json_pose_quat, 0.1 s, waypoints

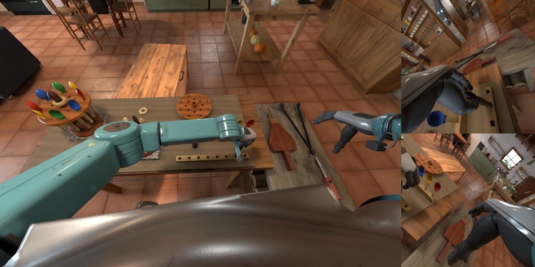R 295 -469 266, 0 0 -100, 100 0 0, 96, tips 15 -12 123, 21 106 124, 4 106 125. L 346 -216 144, 0 0 -100, -39 92 0, 27, tips 15 -26 124, 21 -68 125, 4 -68 125. Base. Camera 103 -8 682, 52 -7 -85, -13 -99 0
{"right": {"position": [0.295, -0.469, 0.266], "rotation": [0.000, -0.707, -0.707, 0.000], "gripper": 0.096, "thumb": [0.015, -0.012, 0.123], "index": [0.021, 0.106, 0.124], "middle": [0.004, 0.106, 0.125]}, "left": {"position": [0.346, -0.216, 0.144], "rotation": [0.001, 0.198, -0.980, 0.000], "gripper": 0.027, "thumb": [0.015, -0.026, 0.124], "index": [0.021, -0.068, 0.125], "middle": [0.004, -0.068, 0.125]}, "base": [0.000, 0.000, 0.000]}

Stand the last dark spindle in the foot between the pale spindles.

{"left": {"position": [0.346, -0.216, 0.143], "gripper": 0.019, "thumb": [0.015, -0.030, 0.124], "index": [0.021, -0.063, 0.125], "middle": [0.004, -0.063, 0.125]}}
